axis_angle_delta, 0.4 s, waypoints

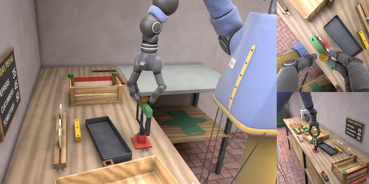R 571 136 213, 0 0 -100, 90 -43 0, 34, tips 0 -29 176, 15 27 178, -15 27 178. Base. Camera 681 945 560, -9 -92 -38, -100 8 6

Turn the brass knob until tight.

position: 0.0 0.0 0.0; rotation: 0.03 0.03 -1.00 2.8; gripper: 1.1; thumb: 0.0 1.1 0.0; index: 0.0 -1.1 0.0; middle: 0.0 -1.1 0.0
base: 0.0 0.0 0.0
